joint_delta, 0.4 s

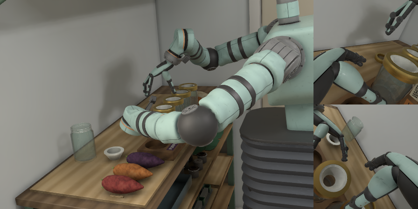R joints 74 20 -48 107 83 -125 102, 461 57 182, 0 0 -100, 93 36 0, 81, tips 13 -10 103, 18 85 105, 3 89 106. L joints 42 68 -49 102 142 -38 11, 468 151 102, -32 -81 -50, -93 37 0, 81, tips 12 9 104, 18 -87 105, 4 -87 106. Torso joints 257. Base. Camera -17 1247 539, 37 -88 -30, -93 -36 -9

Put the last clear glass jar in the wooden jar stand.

R407575606468489670103500t500500500i500504499m500500500 L649523436417425400565500t500499500i500501500m500500500 B500500500
